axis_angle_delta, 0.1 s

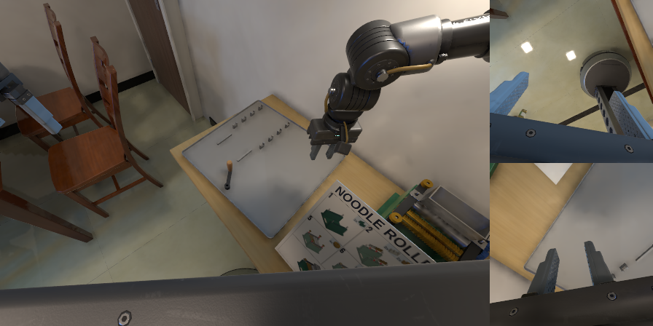R 454 -239 205, 0 0 -100, -2 100 0, 36. L 422 397 395, 0 0 -100, -17 -98 0, 110. Base. Head -3 56. Camera 120 -5 676, 56 -3 -83, -5 -100 0

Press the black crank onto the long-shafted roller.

right position: 0.2 3.9 -1.7; rotation: 0.00 0.00 -1.00 10.1
left position: 0.1 0.1 -0.1
base: 0.0 0.0 0.0
